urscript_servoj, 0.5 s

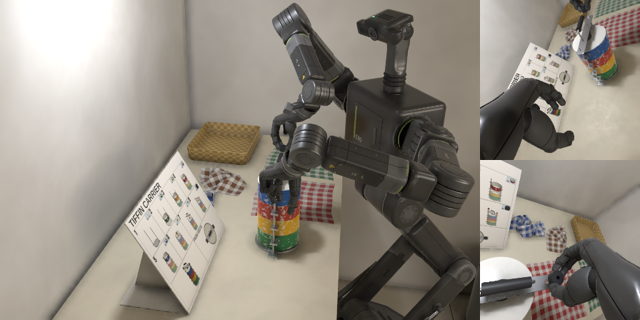R joints 142 7 -113 117 118 -94 156, 324 -62 296, 0 -1 -100, 42 -91 1, 17, tips 14 30 124, 24 62 125, 7 62 125, -10 43 56, -22 42 51. L joints 106 59 -85 82 125 -86 -52, 474 292 323, 0 0 -100, -18 98 0, 45, tips 15 -17 124, 24 -76 126, 6 -77 125, -10 -40 66, -22 -39 60. Torso joints 300. Base. Camera 901 1257 954, -28 -85 -44, -95 31 0
servoj([2.4860, 0.1179, -1.9764, 2.0341, 2.0562, -1.6455, 2.7164]) # right
rq_move(211) # right
set_thumb([0.014, 0.030, 0.124]) # right
set_index([0.024, 0.062, 0.125]) # right
set_middle([0.007, 0.062, 0.125]) # right
set_ring([-0.010, 0.043, 0.056]) # right
set_little([-0.022, 0.042, 0.051]) # right
servoj([1.8427, 1.0345, -1.4761, 1.4360, 2.1775, -1.4942, -0.9095]) # left
rq_move(136) # left
set_thumb([0.015, -0.017, 0.124]) # left
set_index([0.024, -0.076, 0.126]) # left
set_middle([0.006, -0.077, 0.125]) # left
set_ring([-0.010, -0.040, 0.066]) # left
set_little([-0.022, -0.039, 0.060]) # left
set_torso([0.300])
set_base([0.000, 0.000, 0.0000])

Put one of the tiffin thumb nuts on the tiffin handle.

servoj([2.4771, 0.2102, -1.9201, 2.1837, 1.8532, -1.5651, 2.4969]) # right
rq_move(250) # right
set_thumb([0.017, 0.052, 0.116]) # right
set_index([0.022, 0.051, 0.122]) # right
set_middle([0.006, 0.051, 0.120]) # right
set_ring([-0.011, 0.043, 0.056]) # right
set_little([-0.022, 0.042, 0.050]) # right
rq_move(134) # left
set_thumb([0.015, -0.016, 0.124]) # left
set_index([0.024, -0.077, 0.126]) # left
set_middle([0.007, -0.077, 0.125]) # left
set_little([-0.021, -0.039, 0.060]) # left
